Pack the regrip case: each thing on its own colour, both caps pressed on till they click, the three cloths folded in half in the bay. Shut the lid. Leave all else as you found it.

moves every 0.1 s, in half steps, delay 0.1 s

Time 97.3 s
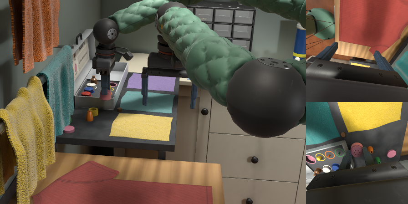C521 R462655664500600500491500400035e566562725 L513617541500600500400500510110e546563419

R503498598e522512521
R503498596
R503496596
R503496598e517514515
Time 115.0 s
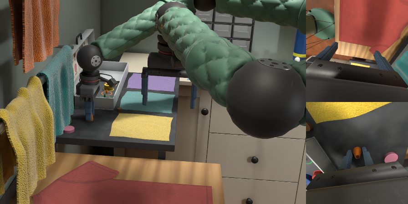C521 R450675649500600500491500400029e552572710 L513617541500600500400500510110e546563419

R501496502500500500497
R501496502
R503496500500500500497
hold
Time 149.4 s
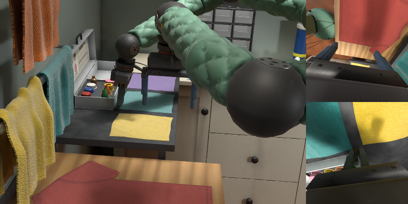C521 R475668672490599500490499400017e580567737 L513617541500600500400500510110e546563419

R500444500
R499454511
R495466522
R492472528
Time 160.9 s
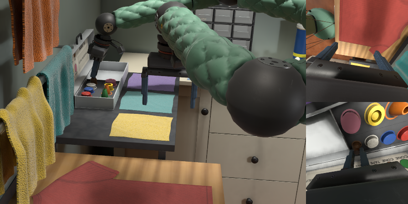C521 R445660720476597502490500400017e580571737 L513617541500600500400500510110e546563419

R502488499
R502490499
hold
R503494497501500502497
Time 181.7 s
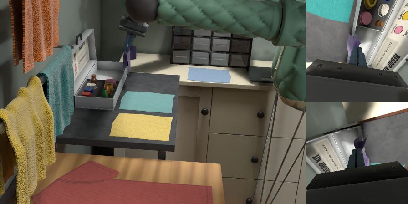C521 R476638774471596503596529494002e591561848 L474638739471596502404471507002e498565612

R429494504501500523500e465506485 L430496503502500522500e502500522
R431494504503500523500e465506485 L430494503502500522500
R431494504503502523500e465506485 L430494500502500522500
R433496503502502522500 L432494502501500523500
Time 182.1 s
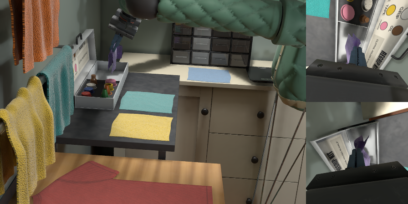C521 R462638775457590503590543494002e587562846 L459638740457590503410457506002e498563614

R444500504503500516500 L444500501501500517500
R454504504503500513500 L456506503500500513500
R461508503502500512500 L462508500500500510500
R466510502502500509500 L466508499501500507500
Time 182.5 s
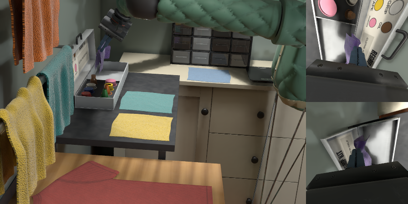C521 R450639775448585504585552494002e581563844 L448639741448585504415448506002e498563616

R476514502 L475514497502500506500
R484520500501500504500 L485522497501500504500
R490524500 L490526498
R491524502 L493526498500500503500
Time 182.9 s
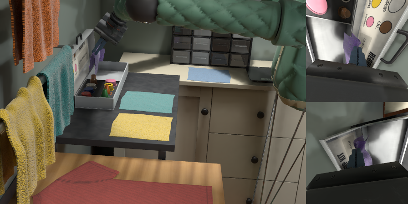C521 R445643776445583504583555495002e578565842 L443643741445584504417445506002e498566617

R496520501e478508489 L495522497e501522520
R499520498501502502500 L497520497
R500518497 L500518497
R502520499 L502518496
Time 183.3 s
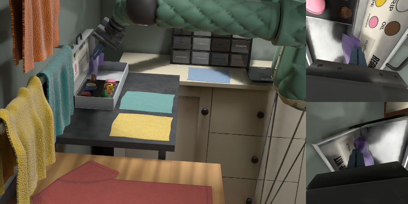C521 R444648776444583504583556494002e576566841 L442648741445583504417444506002e498568618

L502512496
hold
hold
hold
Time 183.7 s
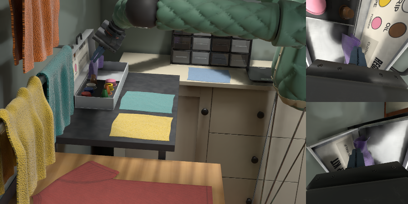C521 R444650776444583504583556494002e576568841 L441651741445583504417444506002e498570618

R503498500
hold
hold
hold
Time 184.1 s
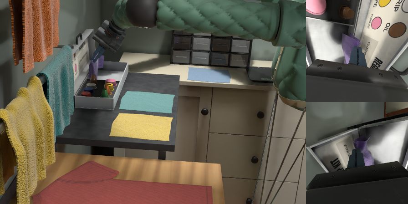C521 R444651776444583504583556494002e576568841 L442651741445583504417444506002e498570618

hold
hold
hold
hold
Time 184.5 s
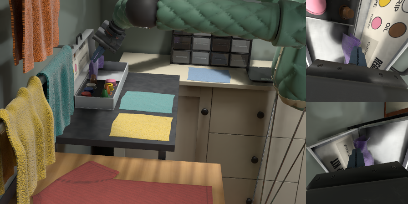C521 R444651776444583504583556494002e576568841 L442651741445583504417444506002e498570618

R512504498 L512504496
R522512498500500497500 L522512495499498498500
R527518499501500494500 L525518495499498496500
R524518498501500494500 L525518495498500494500
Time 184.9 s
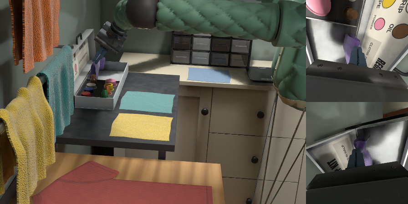C521 R447653776446584504584554494002e577569842 L445653741446584504416446505002e498572618

R524518498501500494500 L523520494499500496500
R523518497 L523518494499500496500
R524518498499500496500e491510495 L525520495501500494500e500520513
R524518498501500494500e491504495 L525518495501500494500
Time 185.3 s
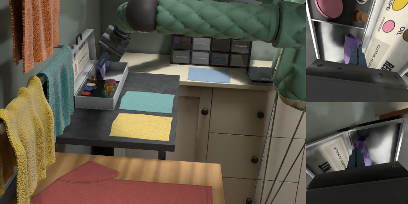C521 R451657775448585504585552494002e578570843 L448657741448586504415448506002e498574618

R526518497501500494500 L525520495499500496500
R526522497 L526522494499500496500
R527522499499502496500 L526522494499500496500
R527522499501502494500 L526524494499500496500
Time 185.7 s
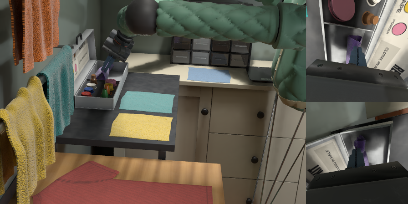C521 R455662775451587504587549494002e579570843 L453662740451587504413451506002e498576618

R526522497501500494500 L526524494499500496500
R526524497501500494500 L526522494498500494500
R524522498501500494500 L525522495499498493500e503520516
R524522498501500494500 L522522495499498493500
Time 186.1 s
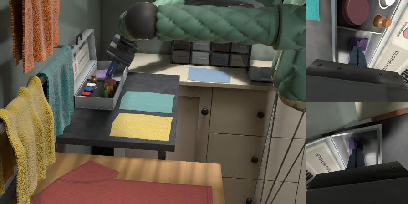C521 R460667775455589503589545494002e580572844 L458667740455589503411455507002e498579617

R522520498499500493500 L522522495499500493500
R522522498499502493500 L522522495499500493500
R514516499501502494500 L515516496
R510512500502500496500 L509510495500500497500
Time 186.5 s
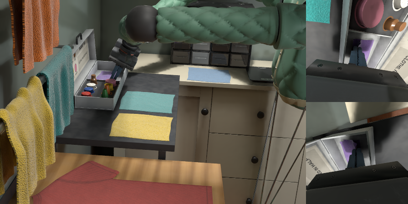C521 R465672774459591503591541493002e580573844 L462672740459591503409459506002e498582618

R507508499 L507508496500500497500
R507506499500500497500 L507506496
L505504496499500498500
hold
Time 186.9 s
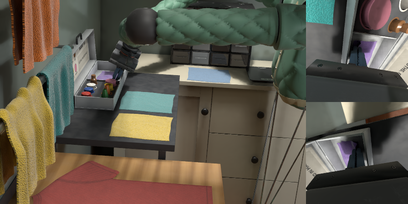C521 R465674774461592503592539494002e580573844 L463674739461592503408461506002e498584617

hold
hold
R483470501502500509500 L483468498501500507500
R464444503503500516500 L464442501501500514500
R457436504502502519500 L454434501502500519500
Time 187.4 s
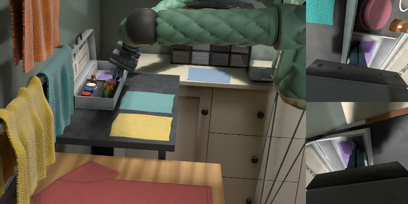C521 R464672774459591503591541494002e580573844 L462673740460591503409459506002e498583617

R460446502503502516500 L459448500500498518500
R462454500503500516500 L460454499501498517500e501476517
R460452502502500519500 L460454499501500517500e501480517
R461452503502500519500 L460452499501500517500e501486514
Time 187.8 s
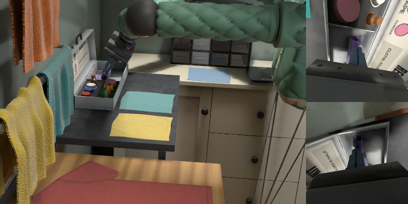C521 R455661775449586504586551494002e580572844 L453662740449586504414449506002e498576618

R463454502503500516500 L462454500501500517500e503486516
R463460502503500516500 L464460501501500517500
R467468504503500516500e481502490 L469468500500500516500
R467470504501500517500e482498491 L469470500500500516500
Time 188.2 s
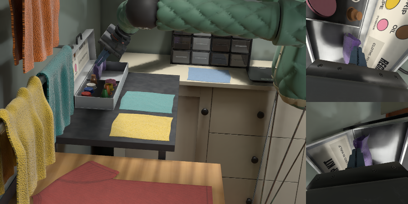C521 R447653776439579504579561495002e579571843 L445654741439579505421439505002e498571618

R470474501501502514500e482504491 L469474500501500514500
R476482502502502512500 L473482499502500512500
R480490501502500509500 L477492498502498509500
R481496502501500507500 L482496500501498507500
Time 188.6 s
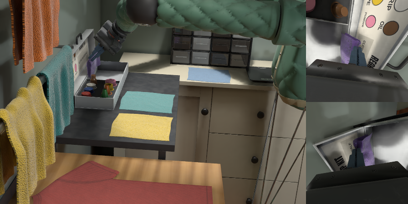C521 R441649776432573505573568495002e578571843 L439649741432573505427432505002e498569619

R483500501 L486498499499500506500
R490504500 L490504498
R497506500501500502500 L496508495
R502506499 L502508496
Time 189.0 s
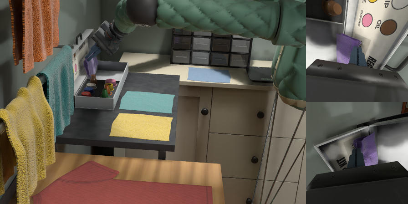C521 R437650776430571505571570495002e576572842 L435650742430571505429429505002e498570620

hold
hold
hold
R509508498 L507508496
R514518499500502497500 L512518496500500497500
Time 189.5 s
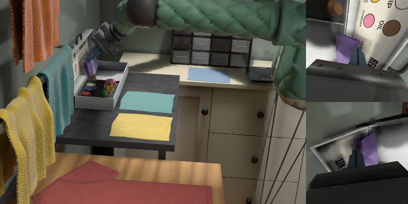C521 R437651776429571505571571495002e576572842 L435651742430571505429429505002e498570620

R517522499501502494500 L516522495499500496500
R519518498501500494500 L518518493499498496500
R520518496501500494500 L519516495499498496500e501520514
R522516498501500494500e485500491 L520516496499500493500e501516514
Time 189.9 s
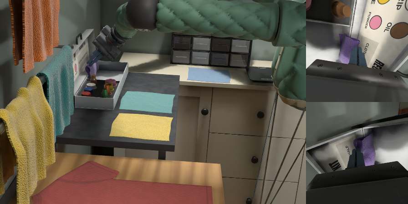C521 R440655776431573505573569495002e577574842 L438655741431572505428431505002e498573620

R522514498501500494500e491504495 L522516495499500493500
R526518497499500493500 L526520494498500491500
R526516497500502490500 L526516494500500490500
R526514500500502490500 L526514494500500490500
